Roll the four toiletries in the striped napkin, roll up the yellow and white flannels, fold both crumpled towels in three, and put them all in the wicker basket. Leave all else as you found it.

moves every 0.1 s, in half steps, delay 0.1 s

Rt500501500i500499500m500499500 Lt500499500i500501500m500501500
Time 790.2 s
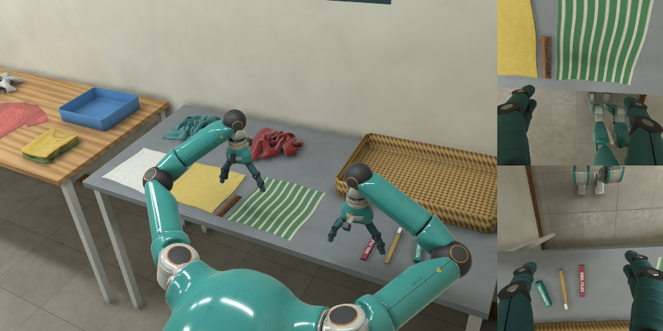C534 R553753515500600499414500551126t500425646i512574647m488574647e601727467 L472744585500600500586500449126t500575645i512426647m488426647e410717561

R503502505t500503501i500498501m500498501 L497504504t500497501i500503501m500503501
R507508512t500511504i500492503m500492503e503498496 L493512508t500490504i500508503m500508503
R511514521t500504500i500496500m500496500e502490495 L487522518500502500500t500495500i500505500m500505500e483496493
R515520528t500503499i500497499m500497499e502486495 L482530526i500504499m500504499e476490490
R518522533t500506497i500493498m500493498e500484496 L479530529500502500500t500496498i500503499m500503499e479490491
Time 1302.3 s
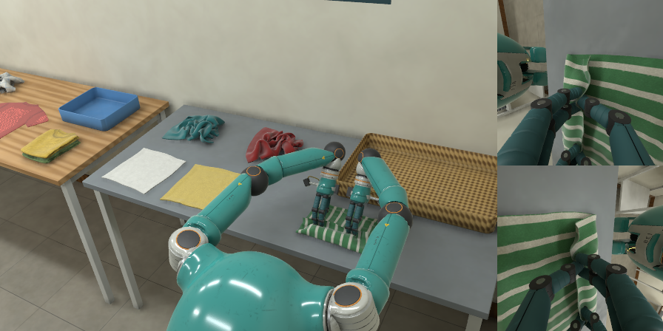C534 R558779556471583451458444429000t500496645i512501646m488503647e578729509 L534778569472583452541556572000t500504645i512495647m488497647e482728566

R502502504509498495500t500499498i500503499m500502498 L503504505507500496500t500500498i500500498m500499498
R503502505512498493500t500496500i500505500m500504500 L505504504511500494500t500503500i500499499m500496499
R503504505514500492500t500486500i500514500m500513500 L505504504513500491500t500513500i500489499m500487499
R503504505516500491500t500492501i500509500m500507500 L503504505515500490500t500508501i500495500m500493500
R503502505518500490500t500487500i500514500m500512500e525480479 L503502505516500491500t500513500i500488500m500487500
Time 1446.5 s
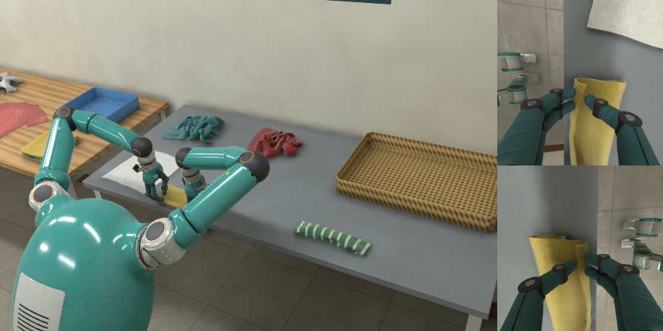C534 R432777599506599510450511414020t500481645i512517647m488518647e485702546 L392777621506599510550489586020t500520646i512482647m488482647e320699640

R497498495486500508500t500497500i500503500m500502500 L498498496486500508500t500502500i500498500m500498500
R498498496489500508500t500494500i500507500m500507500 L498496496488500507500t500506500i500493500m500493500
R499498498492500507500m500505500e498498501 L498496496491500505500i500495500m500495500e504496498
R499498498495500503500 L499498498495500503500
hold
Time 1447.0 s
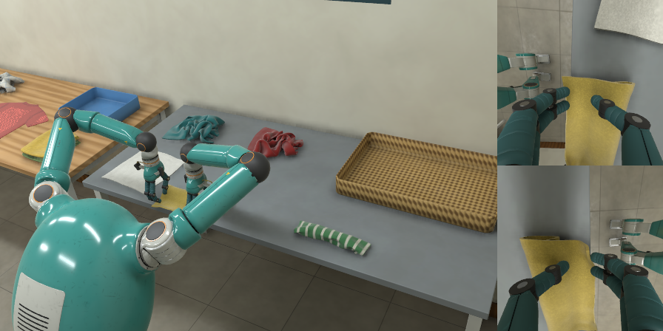C534 R432777598500600500450500414033t500474645i512524647m488524647e485702547 L391776620500600500550500586033t500526646i512476647m488476647e321699640

hold
hold
hold
R503504501i500499500m500499500 L499504503t500498500i500501500m500501500
R505508502t500505499i500496499m500496499 L500508504t500494498i500504499m500504499
R508512502t500503500i500497500m500496500 L500514509501500502500t500496500i500503500m500504500
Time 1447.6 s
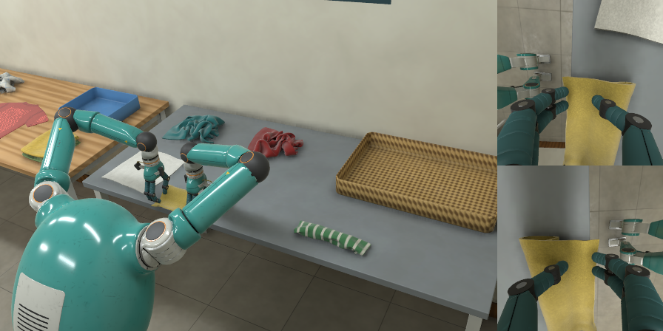C534 R432778598500600500450500414033t500474645i512524647m488524647e485702547 L391777621500600500550500586031t500524645i512476646m488476647e321699640

R509516504t500504499i500496499m500496499 L501518511t500494499i500504499m500505499
R507518505t500511497i500491498m500491498 L502520508t500488496i500509497m500510497
R505518504t500501500i500499500m500498500 L501520506t500498500i500501500m500502500
R504516503t500507499i500495499m500494499 L502516504t500496499i500504500m500504499
R501512502t500496502i500503501m500502501 L501512502t500506503i500498502m500497502
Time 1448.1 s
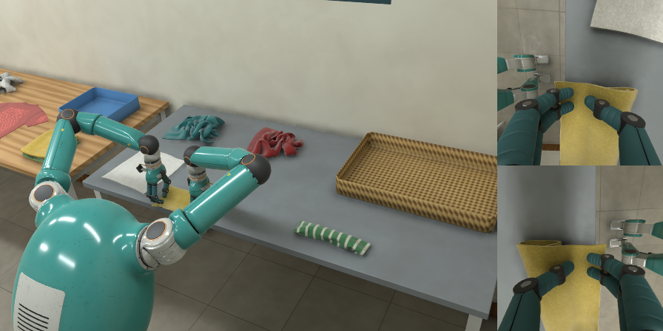C534 R434782599500600500450500414019t500482644i512518646m488518646e486705547 L391782623499600500551500586017t500516644i512482645m488483645e322702641

R500506500t500503499i500497499m500497499
R500502500t500496501i500502501m500503501
Rt500497501 L500500500m500498501
Lt500502500
Rt500500501i500500501m500500501 Lt500499500i500501500m500501500
R500502500t500503500i500498500m500497500 L500502500t500495498i500503499m500503499
R500506500t500509497i500493498m500493498 L500504500t500489497i500507498m500508498
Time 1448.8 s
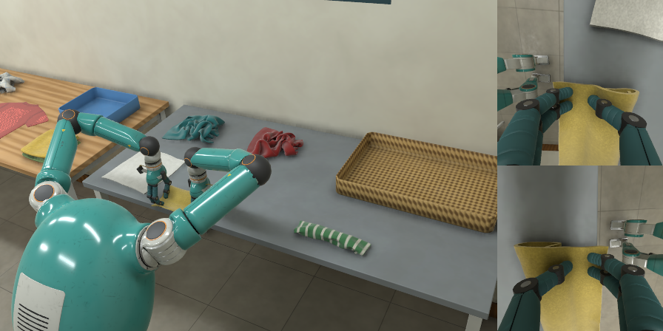C534 R434783599500600500450500414020t500481645i512518646m488518646e486705548 L391782623500600500550500586020t500519645i512482646m488482646e322702642

R500508500t500512496i500491497m500490497 L500506500t500484494i500511496m500512496
Rt500507497i500494498m500494498 Lt500488496i500509497
Rt500501500i500499500m500498500 Lt500495498i500505499m500505498
R500504500t500497502i500501502m500501501 L500504500t500501501i500501501m500500501
Rt500496503i500502502m500502502 Lt500503502i500499502m500499502
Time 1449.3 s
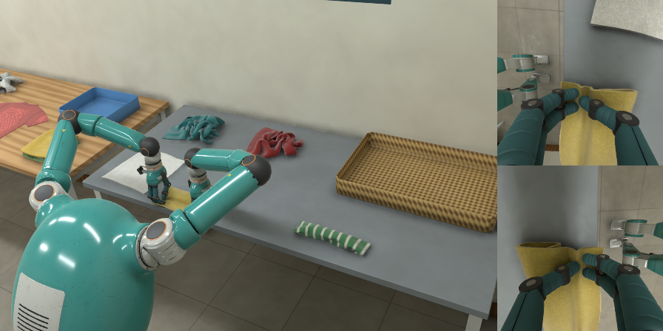C534 R434784599500600500450500414004t500489642i512511644m488510644e486706548 L391783623500600500551500586000t500507642i512490644m488491644e322703642

R500506500t500496502m500503502 L501504502t500504503i500498502m500498502
L501506502i500497502
Rm500502501 Li500498501
Rm500503501 Lt500503501i500497501m500497501
Rt500497502i500503502 L500506500
Rm500504502 Lt500504502i500497502m500497502
Rt500498502i500502502m500502502 Lt500502502i500499502m500498502
R500506500t500503499i500499500m500498500 Lt500498499i500501500m500501500
Rt500511495i500493497m500492497 Lt500489495i500507497m500507497
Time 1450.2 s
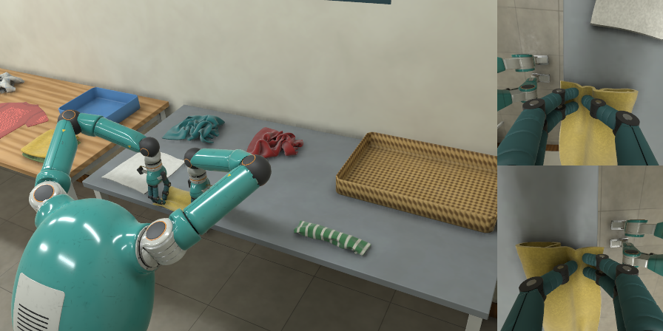C534 R434783599500600500450500414006t500488644i512511645m488511646e486706548 L392783623500600501551500586003t500510644i512490645m488491645e322703642

Rt500516493i500489496m500488495 L500506500t500484492i500511495m500511495
L499504503
Rt500515492i500488495m500487494 Lt500482490i500514494m500514494
Rt500514493m500487495
Rt500513493i500490496m500488495 L500506500m500514494
R500506500t500512494m500489496 Lt500482490i500514494
Rt500511495i500492497m500490496
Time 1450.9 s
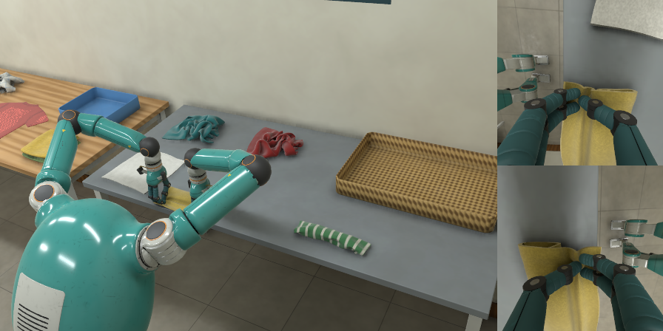C534 R433784599500600500450500414000t500494643i512506644m488507645e486706548 L391783623500600500551500586000t500506643i512493644m488493644e322703642

Rt500510495m500491496 Lm500514494
Rt500509496i500493498m500492497
Rt500510495i500492497m500491496
Rt500517491i500487494m500486494
Rt500518490i500486494m500485493
hold
Rm500485493
hold
Ri500486493
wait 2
R503500501 L501498502
R504494503 L502490504
R505484504t500518490 L503482505
R503474505m500485493 L503472505i500514493m500514493
R506468506 L503468505
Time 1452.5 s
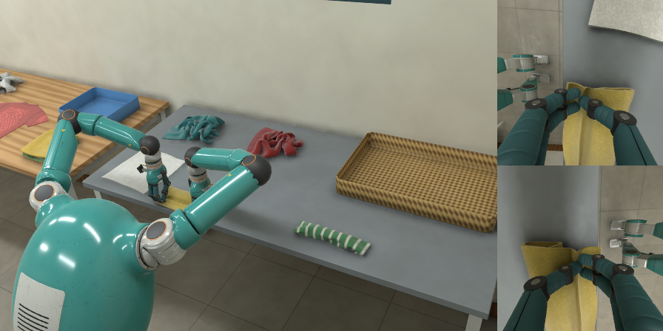C534 R434781600500600500450500414000t500495643i512506644m488506645e486705547 L392780624500600500550500586000t500506643i512493644m488493644e322701641

R507468508498500501500 L503468510497498499500
R508462514m500484492 L508462514
R510456518 L510456518500500500500
R512452518 L511454521
R513452520e490480499 L511452521
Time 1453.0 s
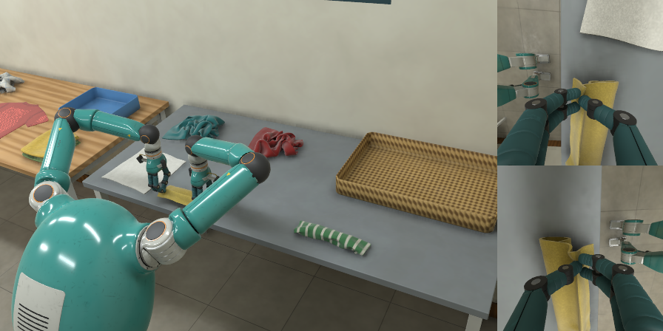C534 R436769604499600499450499414000t500495643i512506644m488506645e485702546 L394769628500600500550500587000t500506643i512493644m488493644e321698640

R511452521e488478499 L511452521
R510450519 L510450519
R510446518 L510446518e505476488
R509444513 L508442514
R507440512 L507440512
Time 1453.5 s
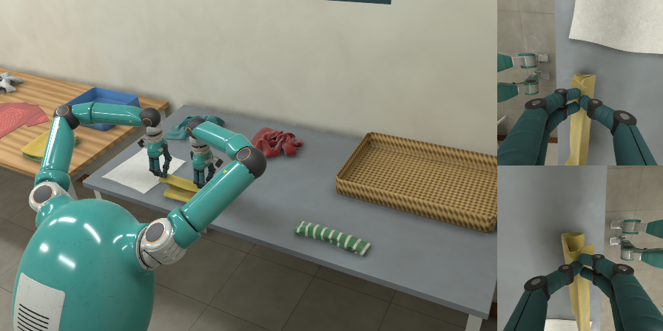C534 R439757609499600499450499414000t500495643i512506644m488506645e482697546 L397756632500600500550500587000t500506643i512493644m488493644e322694637

R506440511 L506440511
R504442507e487476498 L504442507
R503442501502498499500e486474496 L501442502
R500444496e488478495 L498444496
R496446493e490480494 L495448491
